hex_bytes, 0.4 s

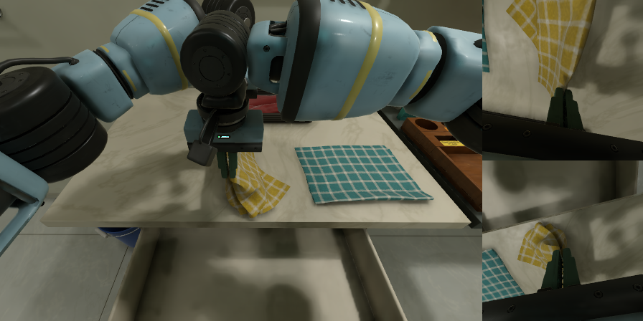R -23 286 260, 1 100 6, -100 1 1, 4. L -23 285 416, 0 100 0, -100 0 0, 2. Base. Head 0 45. Camera 1202, 0 71 71, 100 0 0

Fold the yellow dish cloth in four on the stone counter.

8269328A28208057FFF6F81F9258AA8387FC804F8B801804801800800
